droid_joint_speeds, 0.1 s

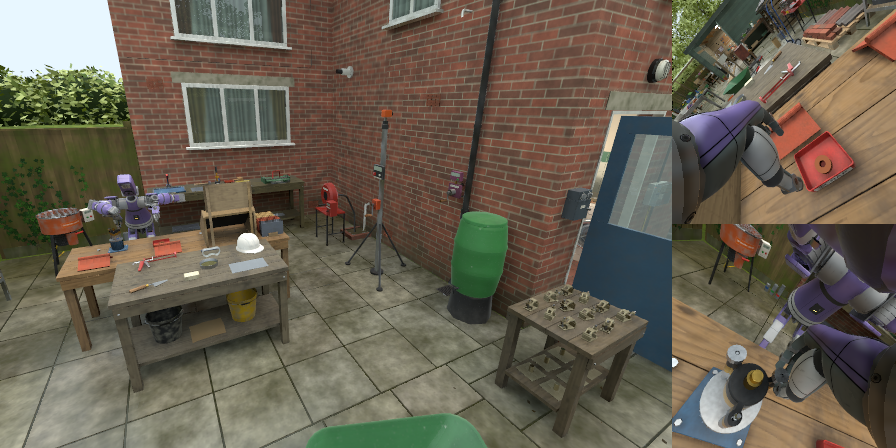R joints 142 20 -110 69 140 -109 -130, 489 -101 975, -1 1 -100, -100 4 1, 19, tips 13 29 124, 24 63 126, 6 62 124, -10 40 64. L joints 139 66 -88 127 69 -85 60, 494 232 1003, 3 9 -100, -100 -1 -3, 49, tips 15 -3 124, 15 -90 125, 6 -44 74, -10 -40 66. Torso joints 335. Base. Camera 4045 543 2097, -85 40 -34, 42 91 1

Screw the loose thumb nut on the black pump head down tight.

[0.03, 0.67, 0.08, 0.53, 0.26, 1.08, 1.69, 0.97, 0.006, 0.010, -0.003, -0.001, -0.010, 0.002, 0.000, -0.014, 0.000, 0.000, 0.000, -0.014, 0.00, -0.01, 0.00, 0.00, 0.00, 0.00, 0.00, 0.49, 0.000, 0.000, 0.000, 0.000, 0.000, 0.000, 0.000, 0.000, 0.000, 0.000, 0.000, 0.000, 0.000, 0.000, 0.000, 0.00]
